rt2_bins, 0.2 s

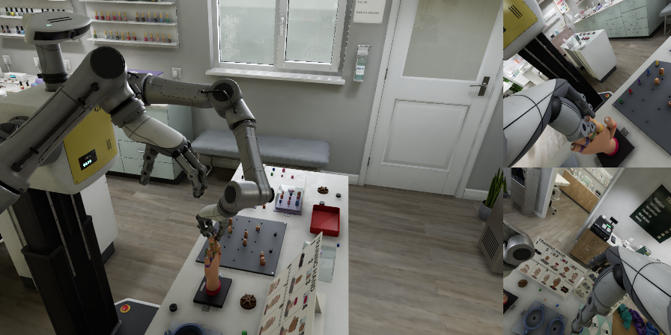R 513 -260 573, 0 0 -100, 100 0 0, 104, tips 9 -10 133, 25 112 135, 7 113 135, -11 113 131. L 495 4 210, 0 2 -100, 97 -24 0, 7, tips 16 -37 134, 25 -58 135, 7 -62 135, -11 -46 60. Base. Camera 811 -813 951, -20 85 -49, 97 24 1

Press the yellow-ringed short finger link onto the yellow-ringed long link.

0 128 128 128 128 128 128 0 128 128 128 128 128 128 128 128 128 128 128 128 128 128 130 128 128 128 255 128 128 128 128 128 128 128 128 128 128 128 128 128 128 128
